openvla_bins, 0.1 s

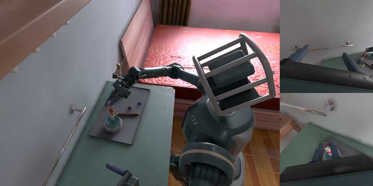R -162 48 1081, -66 74 14, -51 -57 64, 24. L -132 274 607, -86 -23 46, 51 -46 73, 110. Base. Camera 1769, 0 -74 -68

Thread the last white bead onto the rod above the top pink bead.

129 130 130 129 128 128 93 128 128 128 128 128 128 255 128 128 128
